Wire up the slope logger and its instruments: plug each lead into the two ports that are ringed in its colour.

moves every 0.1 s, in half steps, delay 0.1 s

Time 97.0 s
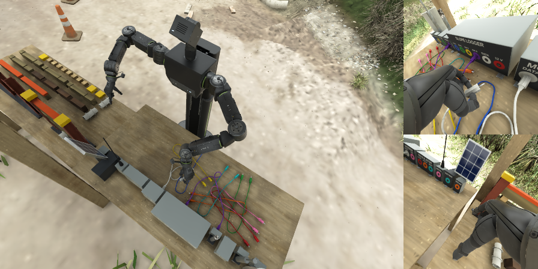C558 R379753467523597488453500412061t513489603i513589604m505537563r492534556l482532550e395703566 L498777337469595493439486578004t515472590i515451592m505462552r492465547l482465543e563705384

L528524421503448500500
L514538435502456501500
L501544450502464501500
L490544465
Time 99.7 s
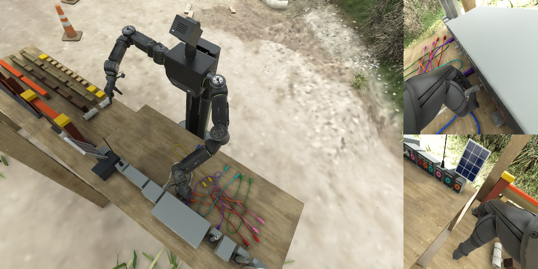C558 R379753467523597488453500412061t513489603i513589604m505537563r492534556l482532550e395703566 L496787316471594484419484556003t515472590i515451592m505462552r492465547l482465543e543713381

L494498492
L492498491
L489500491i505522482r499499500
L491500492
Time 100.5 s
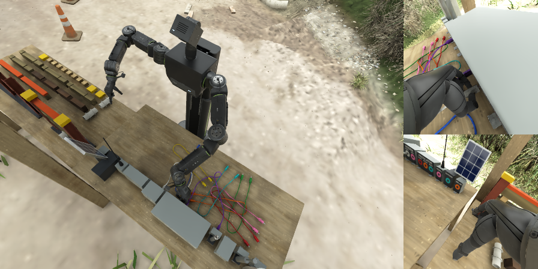C558 R379753467523597487453500412061t513489603i513589604m505537563r492534556l482532550e395703566 L494787314471594484419484556003t513472590i515450592m505462552r491464547l482465543e539714381

L485500490
L487500491
hold
hold
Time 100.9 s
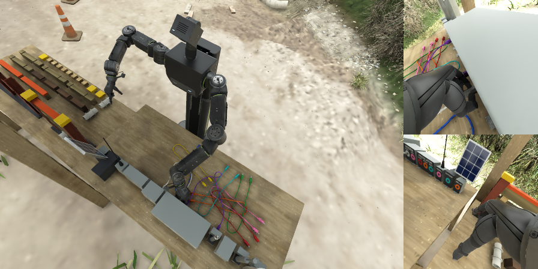C558 R379753467523597487453500412061t513489603i513589604m505537563r492534556l482532550e395703566 L494787314471594484418484556003t513472589i515450592m505462552r491464547l482465543e538714381

hold
hold
R517506483500494500500t500505501i500495501 L497500497
R540510466500486500500t500509500i500490499 L503500503
R568518440500474497500t500511495i500487493 L505500504
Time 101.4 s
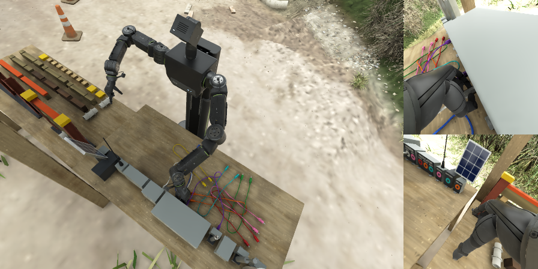C558 R380753467523597488454500411056t513492604i513585605m505537563r492534556l482532550e394702565 L494787313471594484419484556003t512472589i515450592m505462552r491464547l482465543e538714381

R589522421500466497500t500513489i500487487 L505500507
R603524409500462497500t500512488i500490489 L503500505
R609524404498460499500t501512491i501490494 Lt503483490i504518488
R609524404497460497500t501511495i501490498 Lt500494497i501507497
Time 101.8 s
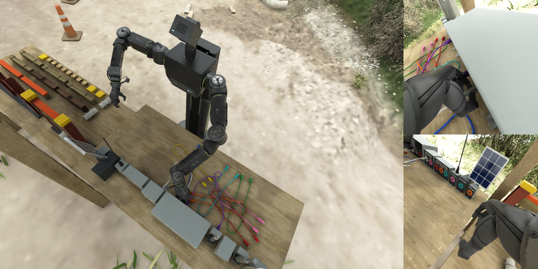C558 R393757455526596492470501405031t513509593i513568592m505537563r492534556l482532550e384700552 L494787314471594484419484556003t514472590i515451592m505462552r491464547l482465543e540713381

R612524404497460497500t501509498i501495499e441490364 L500500503t499500500i500500501
R614524405498460496500t500504500i500496500 Lt499501500i500499500
R617524408500460497500t500501500i500498500 Lt499502500i500499500
R619524412500460497500 L502500501t500502499i500498499
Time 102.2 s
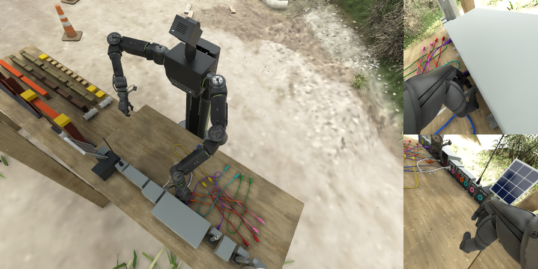C558 R411761440528596498491500400018t514518591i514560591m505537563r492534556l482532550e377699530 L494787314471594484419484556006t514474590i515449592m505462552r491464547l482465543e540713381

R623524416500460497500t500501500 L502498501t500505500i500495499m500500502r500501501l500500501
R625524420498460496500t500504499i501494498m500500499r500500499l500500499e502510343 L505484504i499494499m500501505r500501504l500501503
R628526426498458496500t500501500i500499500m501500500l500501500e513510345 L508466509t500502501i499494500m500502506r500501503
R631524431498460499500 L519446521t501500501i499496500m500501506r500501505l501501504
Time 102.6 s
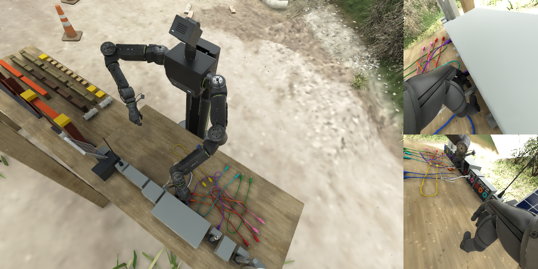C558 R430765427530595505513501401014t514520590i514557591m505536562r492534555l482532550e376700505 L494786314471594484419484556013t513479590i515444591m505463556r491465550l482466545e541712381

R634524437498460499500 L527432539500502500500t500502500i499497500m500500505l501501503e561454497
R639524443498460499500i500501500 L538430554500510500500t500502500i500499500r500501504l501501503
R640524449500460497500i500501500 L541436565500520497500m500500502r500500502
R641524453500460497500e566520369 L541450565500532497500r500500502
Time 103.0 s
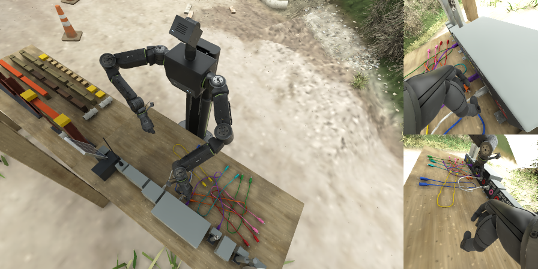C558 R451769417529595512535501406015t514520590i514558591m506536562r492534555l482533550e382704483 L498777320470594484420485558016t514480590i514440591m505463561r491466554l482467549e553705381

R641524456500462497500e576520376 L537462561498542496500l500500501
R642524459500462497500e587524382 L532468557498548496500
R642522462500462497500e594530391 L528472556498552496500
R643524463500462497500e602536401 L528474556498552496500
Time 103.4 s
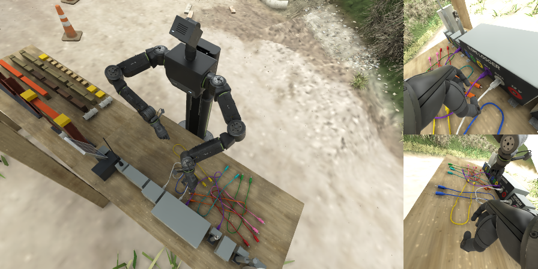C558 R473773410527595518554501416016t514519590i514559591m506536562r492534555l482533550e395707464 L504770329470595490434487574016t514480590i514441591m505464562r491466556l482468550e567702385

R639522465500462497500e610544410 L528476556498552496500
R625520468500466497500e603544428 L527476555497552497500
R606516470500472497500 L527476555495552496500
R579512476498478499500 L527476555495554496500
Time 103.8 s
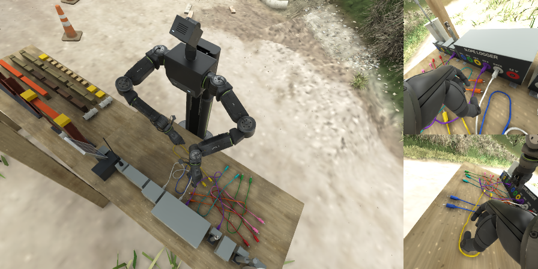C558 R495777405524594525570501429016t514519590i514559591m506536562r492534555l482533550e412714451 L508767338470595497458489590016t514480590i514441591m505464562r491466556l482467550e579700391

R558508482498484499500 L527476555495554496500
R535504490e536528489 L527476555496552499500
Re520520496 L527476555496552499500
L527476555496552499500
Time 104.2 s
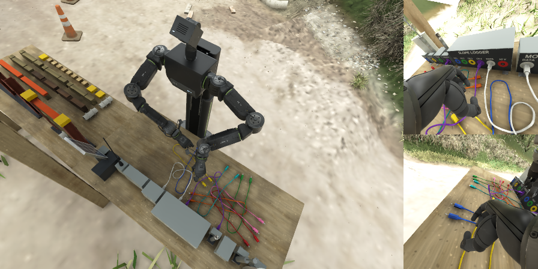C558 R504779402522594527576501435016t514519590i514559591m506536562r492534555l482533550e419718448 L512763346472596503485492599016t514480590i514441591m505464562r491466556l482467550e590700399

L525476556496552499500
L527476555496552499500
L527476555494552500500
L527478555494552500500
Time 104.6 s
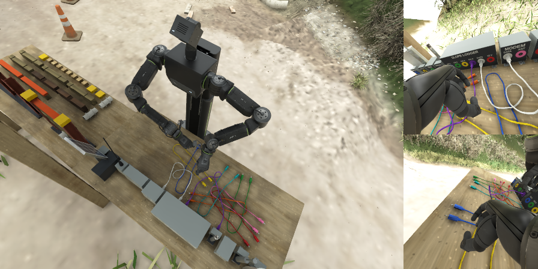C558 R504779402522594526576500435016t514519590i514559591m506536562r492534555l482533550e419718448 L517760354474596508513495599016t514480590i514441591m505464562r491466556l482467550e599700408

L527478555496552502500
L527478555496552502500
L527476555496552502500
L523478549496546502500e528510550
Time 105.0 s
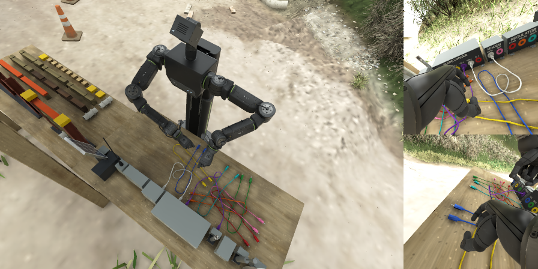C558 R504779402522594526576500435016t514519590i514559591m506536562r492534555l482533550e419718448 L521757363476596513541498591016t514480590i514441591m505464562r491466556l482467550e606701417

L520482541497540500500
L515486532497530500500
L510490525497524500500
hold
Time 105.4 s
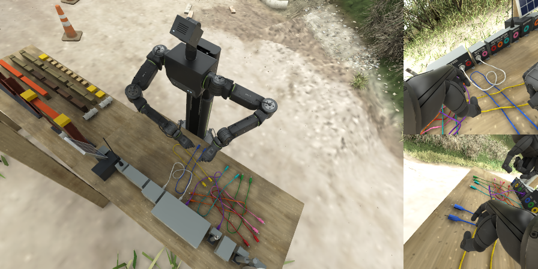C558 R504779402522594526576500435016t514519590i514559591m506536562r492534555l482533550e419718448 L524754369479597516559500581016t514480590i514441591m505464562r491466556l482467550e609702423

hold
hold
hold
hold
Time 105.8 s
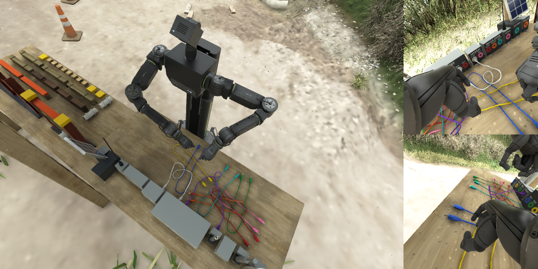C558 R504779402522594526576500435016t514519590i514559591m506536562r492534555l482533550e419718448 L525754370480597516562500578016t514480590i514441591m505464562r491466556l482467550e609702424

hold
hold
R497500503 L498498506
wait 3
R499498504
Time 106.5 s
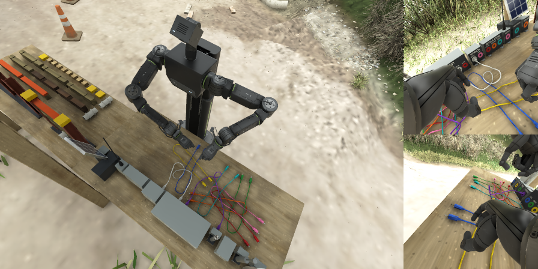C558 R504779402522594526576500435016t514519590i514559591m506536562r492534555l482533550e419719449 L524754371480597516562500578016t514480590i514441591m505464562r491466556l482467550e609702424

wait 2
B500502500
B500509500
B500519500
B500529500
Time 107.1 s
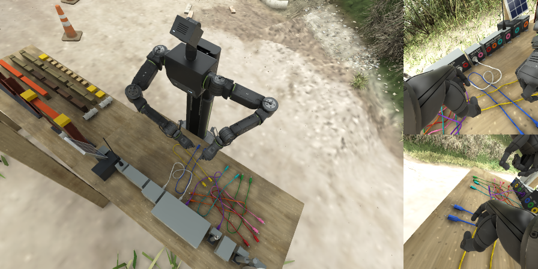C558 R506779401522594526576500435016t514519590i514559591m506536562r492534555l482533550e422718447 L526753369480597516562500578016t514480590i514441591m505464562r491466556l482467550e612702422

B501537500
B501545500
B501551500
B501556500
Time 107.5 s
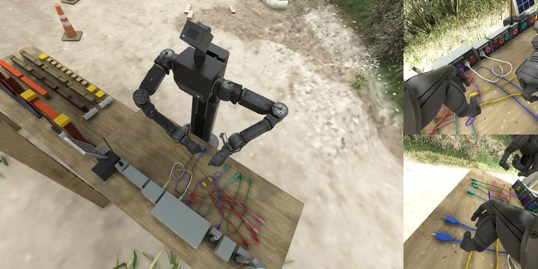C558 R521779390522594526576500435016t514519590i514559591m506536562r492534555l482533550e436719437 L542754359480597516562500578016t514480590i514441591m505464562r491466556l482467550e627702412

B501559501
B500560501
B500559500
B501556500
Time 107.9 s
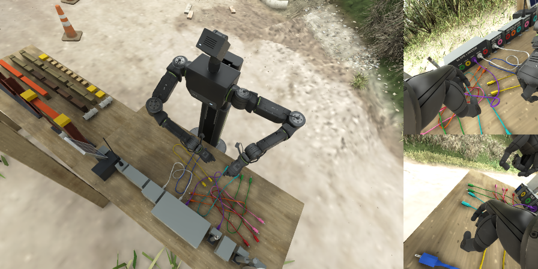C558 R542779376522594526576500435016t514519590i514559591m506536562r492534555l482533550e456718423 L563754345479597516562500578016t514480590i514441591m505464562r491466556l482467550e647702399

B501552500
B501546500
B501538500
B500529500
